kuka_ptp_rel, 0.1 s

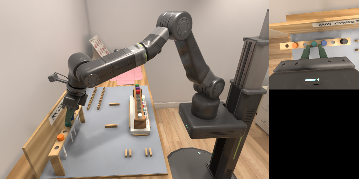R joints -29 48 53 -12 60 33, 729 251 157, 37 0 -93, 0 -100 0, 29. Torso joints 426. Base. Camera 479 782 539, -2 -89 -46, -100 3 -3

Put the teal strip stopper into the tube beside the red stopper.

PTP_REL {A1 0.09, A2 0.65, A3 0.00, A4 -0.05, A5 -0.65, A6 0.05}
